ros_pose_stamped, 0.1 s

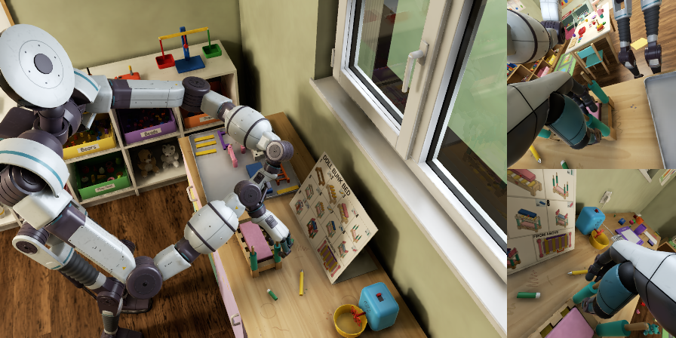R 797 -98 136, 0 0 -100, 75 -66 0, 35, tips 21 30 153, 34 86 155, 9 86 155. L 706 107 134, 0 -1 -100, 69 72 -1, 35, tips 21 -30 154, 34 -85 155, 9 -85 154. Base. Camera 843 -1106 1564, -8 70 -71, 100 6 -5
right_pose: {position: {x: 0.7973, y: -0.0979, z: 0.1361}, orientation: {x: -0.911, y: -0.413, z: 0.000, w: 0.002}}
right_gripper: {position: 0.0351}
right_thumb: {thumb_x: 0.0211, thumb_y: 0.0302, thumb_z: 0.1531}
right_index: {index_x: 0.0340, index_y: 0.0856, index_z: 0.1548}
right_middle: {middle_x: 0.0094, middle_y: 0.0857, middle_z: 0.1546}
left_pose: {position: {x: 0.7062, y: 0.1067, z: 0.1336}, orientation: {x: 0.372, y: 0.928, z: -0.006, w: 0.001}}
left_gripper: {position: 0.0349}
left_thumb: {thumb_x: 0.0213, thumb_y: -0.0299, thumb_z: 0.1535}
left_index: {index_x: 0.0341, index_y: -0.0852, index_z: 0.1549}
left_middle: {middle_x: 0.0090, middle_y: -0.0853, middle_z: 0.1541}
base: {forward: 0.0000, left: 0.0000, turn_left: 0.000}

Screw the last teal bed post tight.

right_pose: {position: {x: 0.7973, y: -0.0981, z: 0.1361}, orientation: {x: -0.897, y: -0.442, z: 0.000, w: 0.002}}
right_gripper: {position: 0.0353}
right_thumb: {thumb_x: 0.0213, thumb_y: 0.0301, thumb_z: 0.1532}
right_index: {index_x: 0.0332, index_y: 0.0861, index_z: 0.1541}
right_middle: {middle_x: 0.0094, middle_y: 0.0859, middle_z: 0.1550}
left_pose: {position: {x: 0.7079, y: 0.1078, z: 0.1336}, orientation: {x: 0.342, y: 0.940, z: -0.006, w: 0.001}}
left_gripper: {position: 0.0347}
left_thumb: {thumb_x: 0.0211, thumb_y: -0.0301, thumb_z: 0.1536}
left_index: {index_x: 0.0341, index_y: -0.0851, index_z: 0.1549}
left_middle: {middle_x: 0.0081, middle_y: -0.0852, middle_z: 0.1541}
base: {forward: 0.0000, left: 0.0001, turn_left: 0.000}
